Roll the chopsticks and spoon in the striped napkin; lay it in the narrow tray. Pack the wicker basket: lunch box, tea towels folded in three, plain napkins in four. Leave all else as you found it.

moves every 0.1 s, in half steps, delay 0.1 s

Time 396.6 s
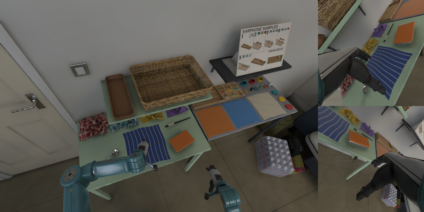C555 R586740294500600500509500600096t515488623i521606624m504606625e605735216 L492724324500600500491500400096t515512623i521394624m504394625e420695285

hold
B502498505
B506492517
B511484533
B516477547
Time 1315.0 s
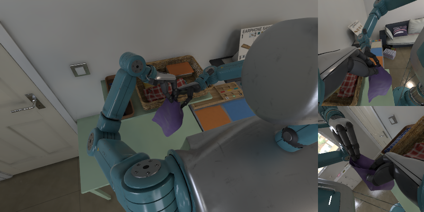C555 R533643350474518405408526530001t516544620i520558623m504562624e629595372 L521627349533588466428500430000t519462626i522448626m508452626e461631302

Rt501508497i500494498m500497499
Rt501509497i500493498m501497500
Ri500492497m501497499
Rt501509497
Rt501510496i499491497m500497499
hold
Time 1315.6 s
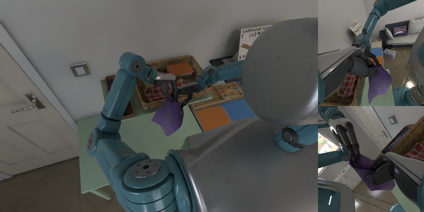C555 R533643350474518405408526530000t517545621i521558624m505558623e629595372 L521627349533588466428500430000t519462626i522448626m508452626e461631302

Ri499490497
hold
Rt501511496
Rm500497499
Ri500490496
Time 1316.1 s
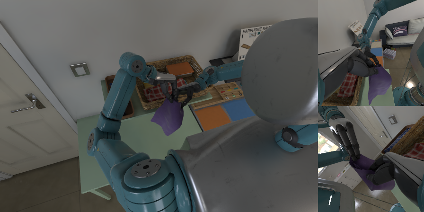C555 R533643350474518405408526530000t516544621i520558624m505557623e629595372 L521627349533588466428500430000t519462626i522448626m508452626e461631302

Ri500489496
Rt501512495
Rm500497499
hold
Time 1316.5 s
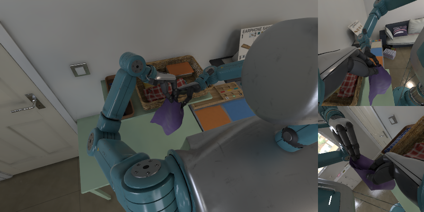C555 R533643350474518405408526530000t516545622i521558624m504557623e629595372 L521627349533588466428500430000t519462626i522448626m508452626e461631302

hold
Rm500496499
hold
Ri499488496
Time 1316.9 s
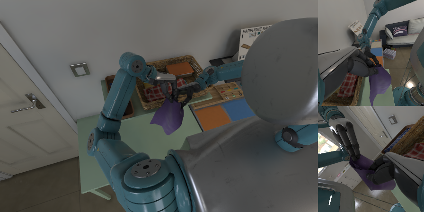C555 R533643350474518405408526530000t516545622i521558624m504557624e629595372 L521627349533588466428500430000t519462626i522448626m508452626e461631302

hold
Rt501513495
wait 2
Ri499487495m500496498
hold
Rt501514494
R500500500502500500500
R504498504506506498500 L500502502500492498500
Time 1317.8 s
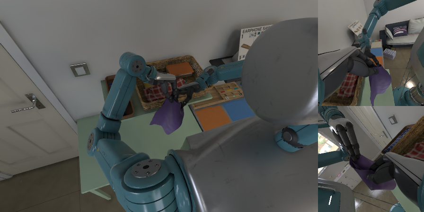C555 R533643350474518405408526530000t516545622i520558625m504556624e629595372 L521627349533588466428500430000t519462626i522448626m508452626e461631302

R506496506512510498500 L498502502498484498500
R508494506514512498500 L498502502498480498500
R508492508514514498500 L498504502500480498500
R508494508514514498500 L496504504500480498500
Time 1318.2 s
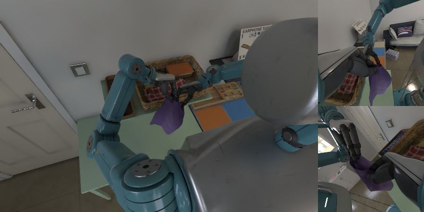C555 R534642351469525408411525537000t516545622i520558625m504556624e633592372 L521627350537587469435500424000t519462626i522448626m508452626e460633300

R508494508514512498500e518472498 L496504504498480498500
R508494508514512498500e516468498 L498504504498482498500
R508494508516512498500 L498504504500482498500
R508494508516514498500 L498502504500480498500
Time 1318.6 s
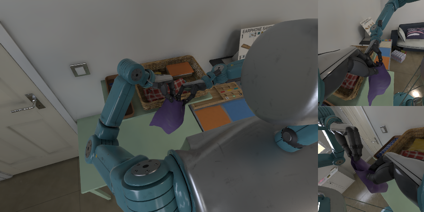C555 R535641353461535415415522548000t516545622i520558625m504556624e637587371 L521629351542587474447500415000t519462626i522448626m508452626e460635297

R506494506514514498500 L498504504498480498500
R506494508514512498500 L498504504498480498500
R506494508514512498500 L498504504500480498500
R506494508514512498500 L498504504500482498500
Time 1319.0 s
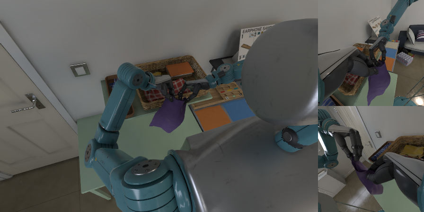C555 R537640355453544424421517559000t516545622i520558625m504556624e641582370 L520629352547586480460500408000t519462626i522448626m508453626e459636294

R506494508514512498500 L498504506498482498500
R506494508514512498500 L500504506498480498500
R504494508514514496500 L500504506500480498500
R504494508514514494500 L500504504500480498500
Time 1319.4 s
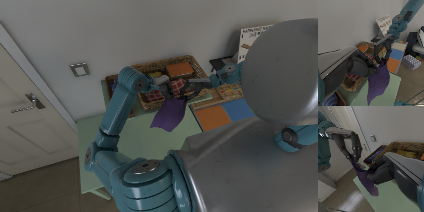C555 R538639357448553433427512567000t516545622i520558625m504556624e644578368 L520630353551585486473500404000t519462626i522448626m508453626e460638291

R504496508510512492500 L498504504500482498500
R502498504 L500504502500490498500
R500498500502502498500 L500502502
R500500500
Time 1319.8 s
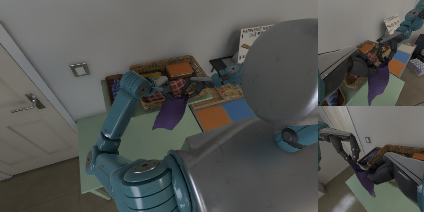C555 R538639359445560442433510574000t516545622i520558625m504556624e643572368 L520631354553584492485500401000t519462626i522448626m508453626e460640289

hold
hold
hold
hold
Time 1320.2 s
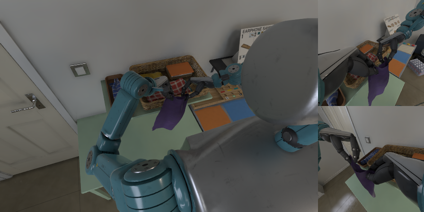C555 R538639359445560442433510574000t516545622i520558625m504556624e643572368 L520631354554584492485500401000t519462626i522448626m508453626e460640289

hold
hold
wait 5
R502496504504506496500 L500502502500492498500
R504494508508512492500 L498504504500484496500
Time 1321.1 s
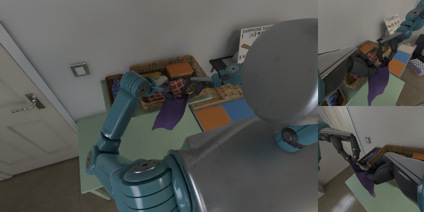C555 R538639359445560442434510574000t516545622i520558625m504556624e643572368 L520631355554584492485500401000t519462626i522448626m508453626e460640289

R504494510510516492500e492470496 L498504506500482496500
R502494508510514492500e494478496 L500504506500482498500
R502498506506508494500e494486498
L500502502500496500500
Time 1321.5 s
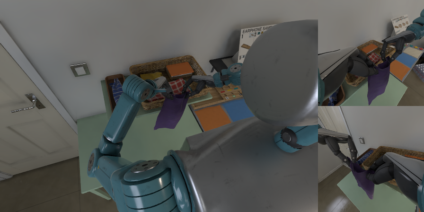C555 R539638362443567452442509581000t516545622i520558625m504556624e642566367 L520632356556583499498500400000t519462626i522448626m508453625e462642288

R500500500
hold
hold
hold
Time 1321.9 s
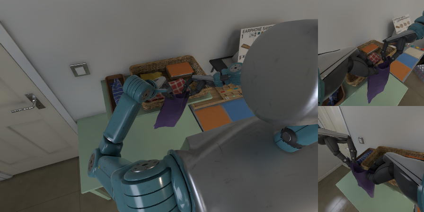C555 R539638362443568453443509581000t516545622i520558625m504556624e641565367 L520632356556583500499500400000t519462626i522448626m508453625e462642288

hold
hold
hold
Re508514500
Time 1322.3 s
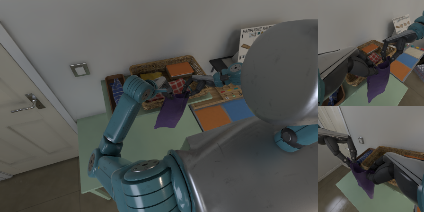C555 R539638362443567453442509581000t516545622i520558625m504556624e641565367 L520632356556583500499500400000t519462626i522448626m508453625e462642288

Re516526500
Re520532500
Re520534500
Re522540497
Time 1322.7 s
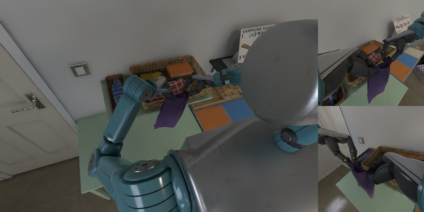C555 R539638362443567453442509581000t516545622i520558625m504556624e644569367 L520632356556583500499500400000t519462626i522448626m508453625e462642288

Re522546495
Re518544496
Re522548495
Re522554491
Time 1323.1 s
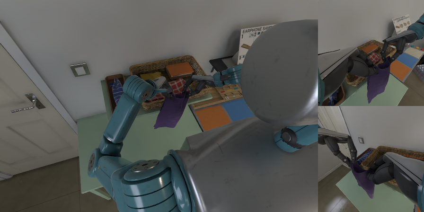C555 R539637362444568453442509581000t516545622i520558625m504556624e648578366 L520632356556583500499500400000t519462626i522448626m508453625e462642288

Re518560490
Re516562488
Re514564486
Re510564484
